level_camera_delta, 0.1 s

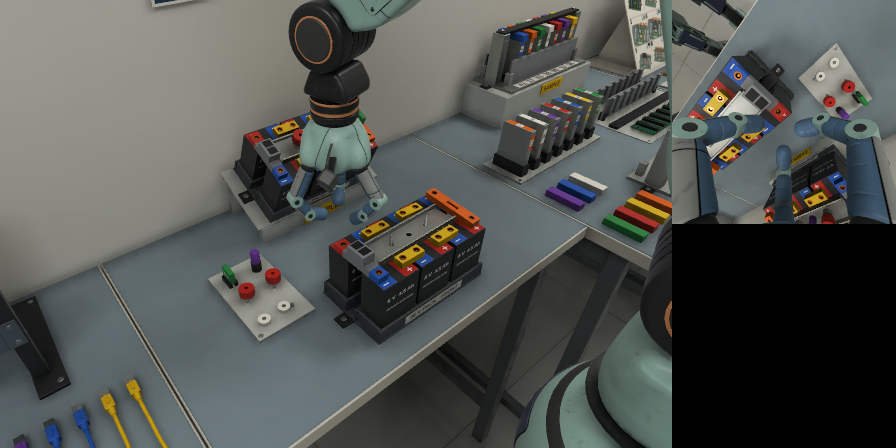R -3 409 544, 1 100 1, -82 0 58, 34, tips 0 -32 135, 19 11 133, -19 11 133. Base. Camera 584, -1 62 79, 100 1 0

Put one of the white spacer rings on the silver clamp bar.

R486506496500505501487t500507498i495497500m505498500
